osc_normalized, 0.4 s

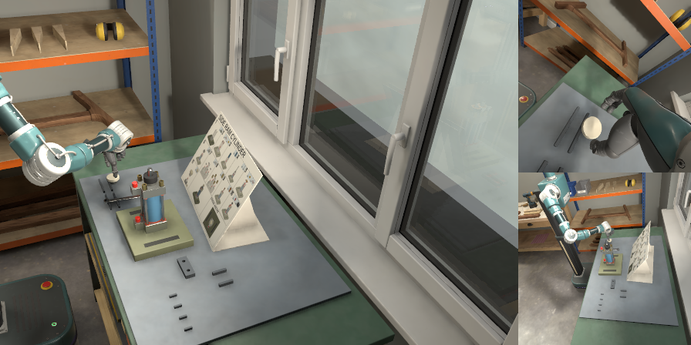R 431 -26 849, 0 0 -100, -1 100 0, 60, tips 15 10 124, 23 85 126, 6 84 125, -10 40 66, -21 39 59. Base. Camera 176 -1648 1920, 39 74 -56, 90 -43 6

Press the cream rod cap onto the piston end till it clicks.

[-0.013, -0.011, -0.142, 0.011, -0.009, 0.000, -0.26, 0.000, 0.000, 0.000, 0.000, 0.000, 0.000, 0.000, 0.000, 0.000, 0.000, 0.000, 0.000, 0.000, 0.000, 0.000, 0.000, 0.000, 0.000]
